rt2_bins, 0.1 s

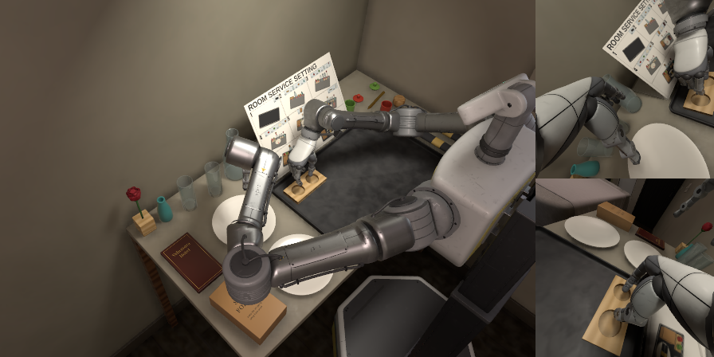R 522 96 58, -18 -3 -98, -3 100 -3, 23, tips 14 22 134, 16 75 136, 7 48 72, -11 46 64. L 602 294 194, 0 0 -100, -83 55 0, 104, tips 9 10 133, 25 -112 135, 6 -113 135, -11 -113 131. Base. Camera -105 870 1282, 45 -43 -78, -69 -72 0

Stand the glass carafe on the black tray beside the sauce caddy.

0 128 128 131 130 118 128 198 128 129 128 128 128 128 128 128 129 128 127 129 128 128 128 128 128 128 0 128 128 128 128 128 128 128 128 128 128 128 128 128 128 128
